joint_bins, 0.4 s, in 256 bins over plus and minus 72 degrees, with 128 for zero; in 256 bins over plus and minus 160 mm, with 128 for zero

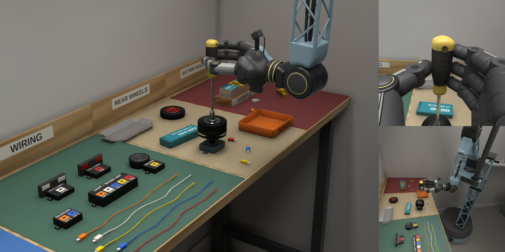R joints -90 48 -2 131 45 -88 89, 280 644 271, 73 69 1, 69 -73 2, 26, tips 0 -26 175, 30 22 177, 0 23 177, -30 19 177. Torso joints 637. Base. Camera -1209 876 712, 92 -10 -39, -11 -99 -2

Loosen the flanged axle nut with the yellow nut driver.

135 128 116 137 80 121 141 18 128 128 128 128 128 128 128 128 128 128 129 129 128 128 128 128
